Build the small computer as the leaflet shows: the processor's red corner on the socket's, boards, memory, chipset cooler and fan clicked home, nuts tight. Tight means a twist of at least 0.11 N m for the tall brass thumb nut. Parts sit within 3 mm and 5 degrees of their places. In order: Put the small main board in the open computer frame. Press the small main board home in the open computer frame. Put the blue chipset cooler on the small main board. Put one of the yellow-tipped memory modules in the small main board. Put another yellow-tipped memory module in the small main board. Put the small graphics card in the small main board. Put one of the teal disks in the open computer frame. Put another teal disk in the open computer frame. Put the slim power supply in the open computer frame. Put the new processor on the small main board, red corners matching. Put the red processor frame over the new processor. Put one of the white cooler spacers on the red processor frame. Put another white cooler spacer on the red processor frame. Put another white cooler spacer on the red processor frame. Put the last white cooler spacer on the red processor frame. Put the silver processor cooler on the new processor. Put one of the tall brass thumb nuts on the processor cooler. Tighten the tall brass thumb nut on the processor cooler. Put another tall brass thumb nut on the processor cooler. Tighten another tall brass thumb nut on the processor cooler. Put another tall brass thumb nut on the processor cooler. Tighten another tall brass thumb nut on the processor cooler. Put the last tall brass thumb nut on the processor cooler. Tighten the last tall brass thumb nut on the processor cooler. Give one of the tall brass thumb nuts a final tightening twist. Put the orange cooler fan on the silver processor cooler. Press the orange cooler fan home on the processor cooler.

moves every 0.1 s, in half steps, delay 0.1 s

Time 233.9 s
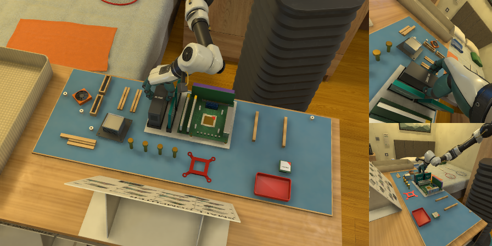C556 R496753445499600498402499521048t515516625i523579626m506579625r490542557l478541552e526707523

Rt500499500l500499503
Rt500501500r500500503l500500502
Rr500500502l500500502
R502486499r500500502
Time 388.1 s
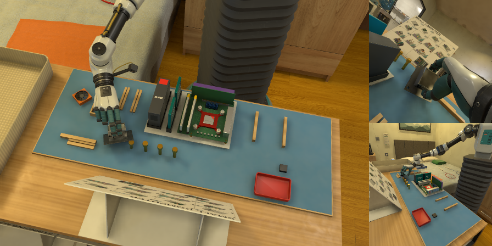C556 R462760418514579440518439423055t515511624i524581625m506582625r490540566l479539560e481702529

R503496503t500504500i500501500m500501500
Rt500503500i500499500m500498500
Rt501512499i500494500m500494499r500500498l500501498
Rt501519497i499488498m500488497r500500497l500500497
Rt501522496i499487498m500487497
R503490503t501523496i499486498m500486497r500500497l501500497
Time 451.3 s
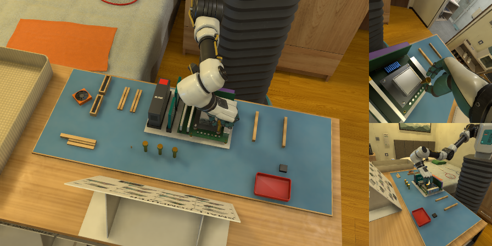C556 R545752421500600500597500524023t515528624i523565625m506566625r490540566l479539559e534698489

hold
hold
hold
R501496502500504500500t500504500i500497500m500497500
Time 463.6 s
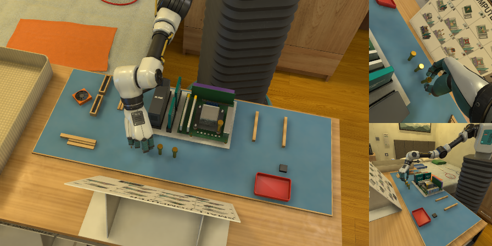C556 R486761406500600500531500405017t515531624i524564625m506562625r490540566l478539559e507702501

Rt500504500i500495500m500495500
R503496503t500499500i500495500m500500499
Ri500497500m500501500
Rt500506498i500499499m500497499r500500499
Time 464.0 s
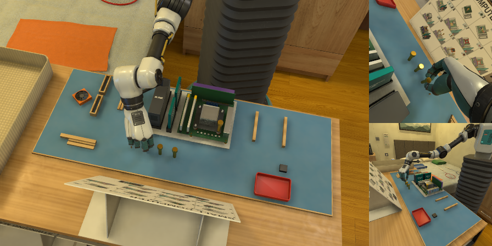C556 R486761406500600500531500405014t515531625i524559626m506559625r490540566l478539559e507702501

Rt501508498r500500497l501500498
Rt501506499
R502488504r500500497l501500497
R502474504i499498499r500501497
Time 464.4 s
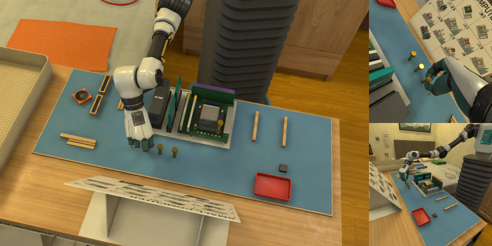C556 R486761406500600500531500405012t515533624i524560625m507559626r490540564l479539557e507702501

R502470504t500505499l500501498
Rr500501498
Rl500501499
Rr500501498l500500499
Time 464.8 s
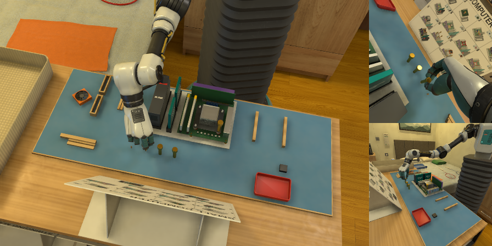C556 R486758406500600500531500405012t515533624i524560625m507559626r490541561l479540555e506702502

R503494501m499496498l500500499
R505492502500498500500t500506498
R514482507500488500500
R525470513500476500500i500497500l500500499
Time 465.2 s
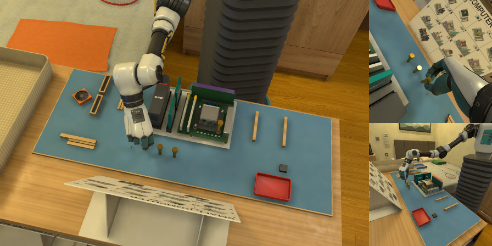C556 R487757406500600500534500406011t515533624i524560625m506559625r490542559l478540554e506702502

R533464517500468500500r500500499
R536466520500464500500
R539472521500462500500t500506499l501501499
R539474521500462500500i499497499r500501499
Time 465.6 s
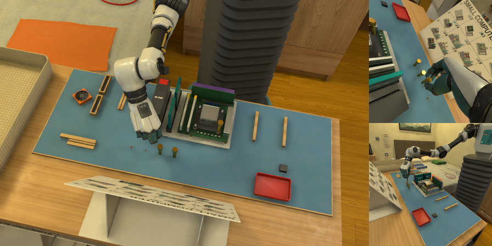C556 R493751409499600500553500415011t515533624i524560626m506559625r490542558l478540553e504703503

R539476521500462500500
R540476518502462499500
R541478520503462501500
R540480518501462502500
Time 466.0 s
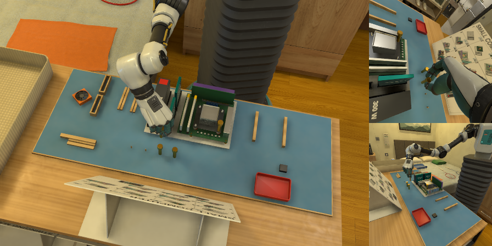C556 R500747413499600500574501433011t515533624i524560625m506559625r490543558l479541552e505702502

R539480521500462500500
R539482521500462500500t499505498
R539484521500462500500t499504499i499498499m501497499r500499501l500499501
R540484518502462499500
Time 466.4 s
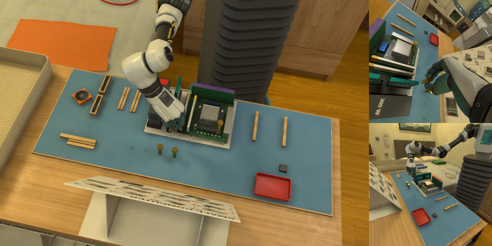C556 R508744416498600500589502455011t515533624i524560625m506559625r490543558l479541552e508701500

R540486518501462502500
R541488520501462502500t500505498
R539490521501462502500t500506498
R538492519500462500500
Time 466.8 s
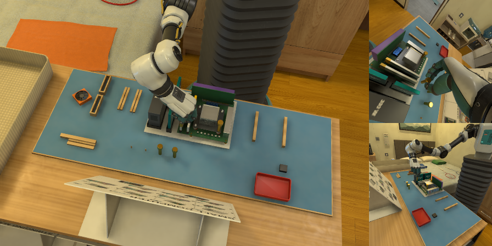C556 R516743420497600499598503481012t515533624i523560625m507559625r490542559l478540553e512701497

R541498520500462500500
R539506521501462502500i500497499
R535516518501466502500
R529524514500472500500
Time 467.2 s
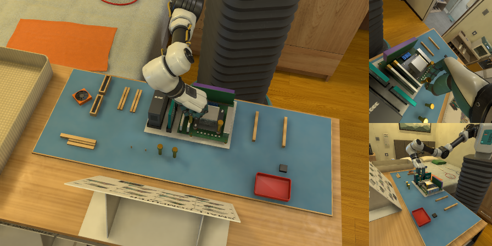C556 R523744423497600499600503508012t515533624i524560625m507559625r490542559l478540553e519701495

R517522510500484500500t500507498r500501499l500501499
R508516508m499496498
hold
R502500504500500500500
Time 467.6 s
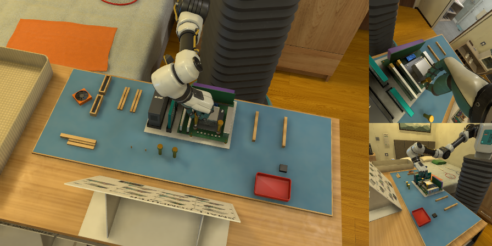C556 R526748425497600498598503518011t515533624i524560625m506558625r490542558l478541553e521701494

hold
hold
hold
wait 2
R501498502504500500500
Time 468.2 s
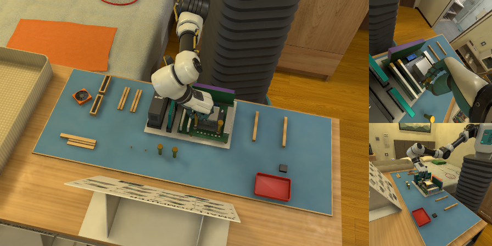C556 R526748425497600498598503518011t515533624i524560625m506558625r490543558l478541552e521701494

R501500502510500503500
R503502501512500504500
R505504502
R503504503
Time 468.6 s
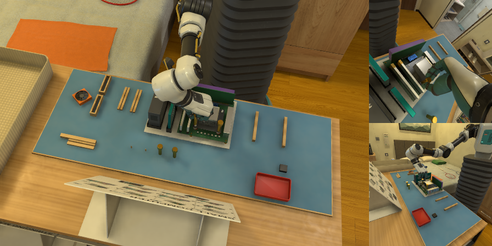C556 R526750425496600505598503518011t515533624i524560625m506558625r490543558l478541552e524697491

R502504504
R500502504
R502504504
hold
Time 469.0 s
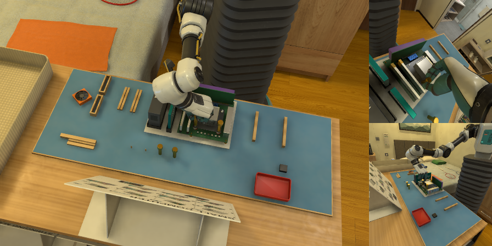C556 R526751425496600505598503518011t515533624i524560625m506558625r490543558l478541552e524697491

hold
hold
R500496504494502496500t500508498i499495499
R499494509490504491500t500513496i499493498m500494497
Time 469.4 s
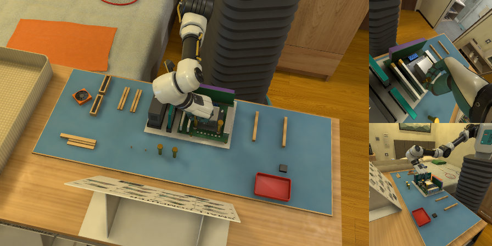C556 R526752425497600504598503518011t515533624i524560625m506558625r490543558l478541552e523698491

R497494510491504493500t501514496i498492498m500493497r499500499l500500499
R501496508497510497500r499500498
R500496506500540500500m500492497
R500496506500572500500i499493497r500501499
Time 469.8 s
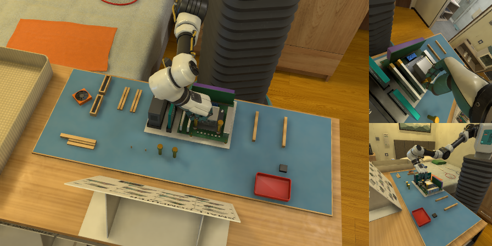C556 R526751425500600500600500506010t514534624i523560625m506558625r489542556l478541552e518704498

R500496506500594500500
R500496506500602500500
R502496506500606500500
R502496506500608500500
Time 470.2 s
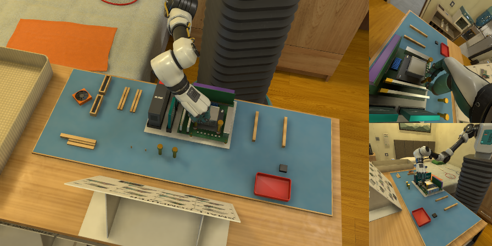C556 R526751425499600500580501440009t514535624i524560625m506559626r490543556l478541551e512717515

R504496505500608500500
R503496503500608500500
R503496503498610501500
R502496504498608501500
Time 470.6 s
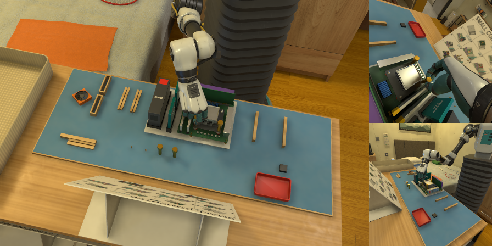C556 R526751426501600500508500400009t514535624i524560625m506559626r490543556l478541551e522726525

R502496504501608502500
R501496502501608502500
R503496501501608502500
R501496502501610502500
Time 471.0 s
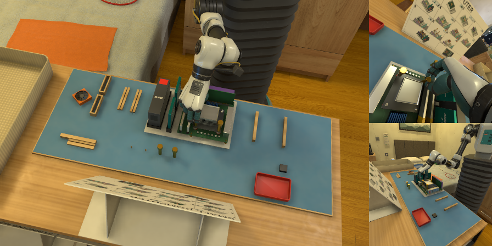C556 R526752426501600500444501417009t515535624i524560625m506558625r490543556l478541551e541727523

R501496502501608502500
R501496502501608502500
R501496502501608502500
R501496502501608502500
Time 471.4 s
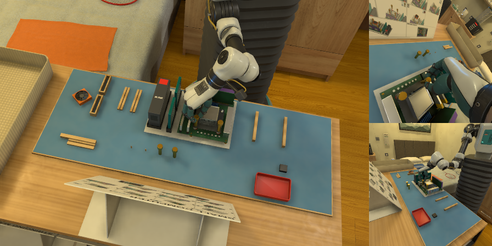C556 R526752426501600500401501487009t515534624i524559625m506557625r490543556l478541551e551719510

R501496502501608502500t502514495
R501494502500606500500
R499494503500576500500
R499494503502538499500
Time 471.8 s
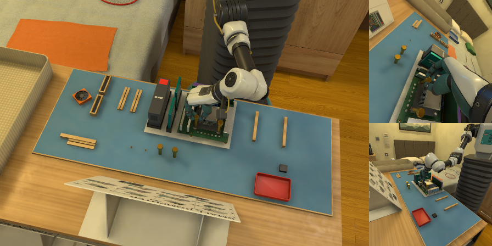C556 R526752426500600500411500545010t515533624i524559625m506557625r490543556l478541551e552704495

hold
hold
R499494503500484500500t502514496m500494497
R501494502500464500500t501506498i499497499m500497498
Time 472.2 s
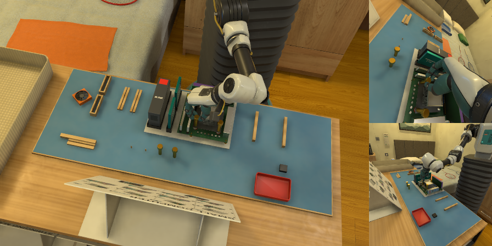C556 R526752426500600501411500546010t515533624i524559625m506557625r490543556l478541551e552703494

R501494502497432499500t499500500i500501500m500501500
R501494502499404498500t499497500i500503500m500503500
R501494502499390498500t499496500i500504500m500505500
R503496501500390500500
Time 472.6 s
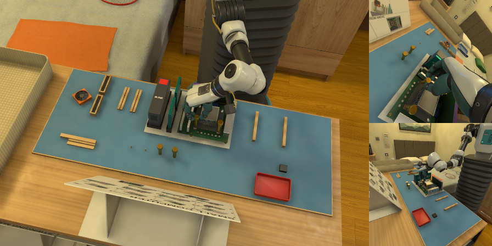C556 R526751426501600500401501489016t515530624i524562625m506560625r490543556l478541551e551717508

R503498503498390501500t500499500i500501500m500504500r500499501l500500501
R503500503498392501500i500501500m500503500r500498503
R502498504498392501500r500499503l501498505
R501498502500390500500r500499506l501499504
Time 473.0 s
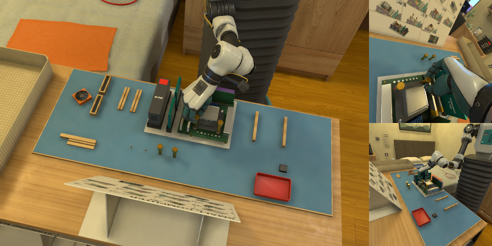C556 R526751426500600501437500422020t515529624i524564625m506564625r490542559l478541553e544726521

R501498502499390498500i500501500m500501500r500499505
R501498502499388498500r500500503l500500502
R503496503499390498500r500500502
R503496503499390498500r500500502l500500502
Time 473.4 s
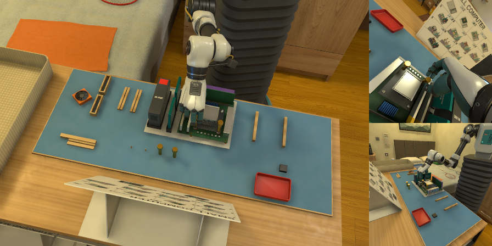C556 R526751426499600500510500401021t515529624i524564625m506565625r490541564l478540557e525726525

R503498503501390497500
R503496501501390497500
R502496499501390497500r500499501l501500501
R501496502501392497500
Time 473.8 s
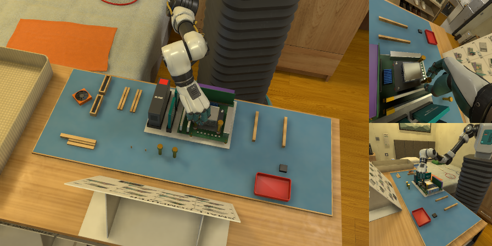C556 R526751426498600500577501436021t515529624i524565625m506565625r490541565l478540558e512718516

R503496501501392497500l501499501
R503494501501396497500
R503494501502408499500
R503494503502422499500
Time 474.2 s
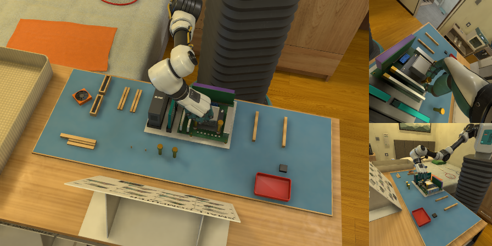C556 R526751425499600499600501502021t515529624i524565625m506565625r490540566l479539559e518705499

R503494503502432499500
R504494505500450500500
R502494506500474500500
R500496506
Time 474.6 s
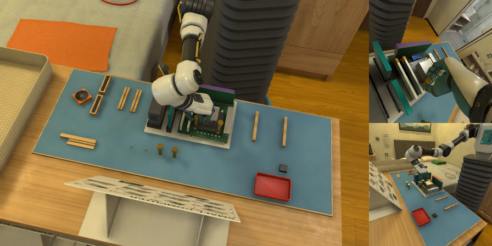C556 R526751425500600500593500537021t515529624i524565625m506565625r490540566l479539559e525694488

hold
hold
R503496503500502500500t500505500i500497500m500495500
R503496503500504500500
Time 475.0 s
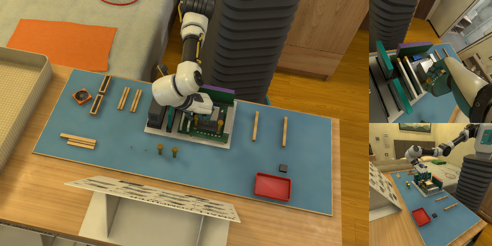C556 R526751425500600500593500537019t515530624i524564625m506564625r490540566l479539559e525694488

R502496504500506500500i500497500m500495500
R502496504500506500500t500499500i500497501m500495500
Ri500497501m499500500
R502496504499510503500i500495500
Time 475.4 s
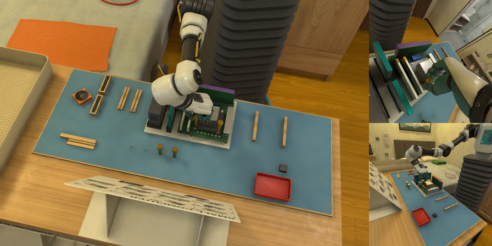C556 R526751425500600500594499534014t515531625i524560626m506560626r490540566l479539559e524695489

R501496502499534503500i500493500m500501500
R500498504500558500500t500501500i500497500m501500500
R500496504499574498500t501507499i499497499m500497499
R500496504500588500500t501512497i498495497m500494498r500500497l500500498
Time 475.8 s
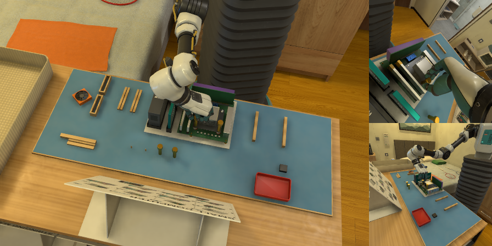C556 R526751426499600500600501500012t515532624i524557626m506561626r490540566l479539559e518706499

R501496502500600500500t501516494i498492496m499492496
R503496501498608501500t501513495m500491496r500500497l501500497
R503496501497612499500r500500497
R503496501497612499500t501512496r500500497l501501498
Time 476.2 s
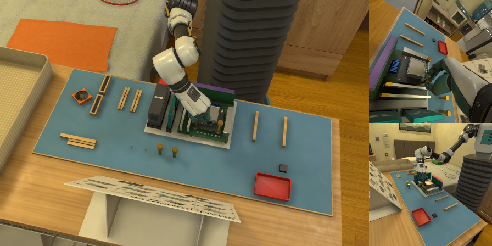C556 R526751426499600501574501433009t515535624i524557625m507560625r490540562l479539556e512718517

R503496501500612500500r500500497l500500498
R501494502500612500500r500500497l500500498
R501496502500612500500
R501496502501612502500r500501497l500501498
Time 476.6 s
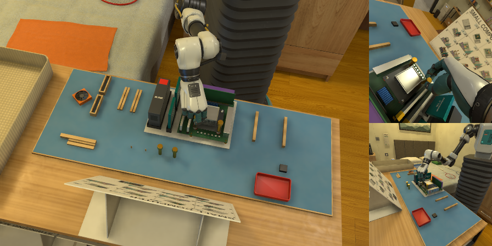C556 R526751426501600500504500400009t515534624i525557625m507560625r490539559l479539554e526727525

R501494502501612502500
R501494502502614504500
R500496504502614504500r500501499l500501499
R500494504501614502500
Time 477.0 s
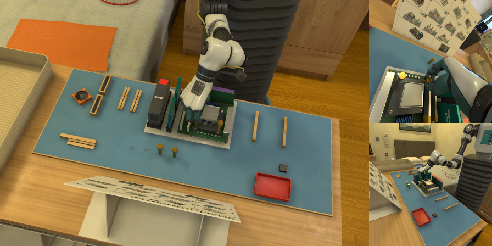C556 R526751425501600500431501427009t515534624i525557625m507560625r490541557l478541552e545726520

R500494504501614502500
R500494504501614502500r499501499l500501499
R500494504501612502500
R500494504501612502500
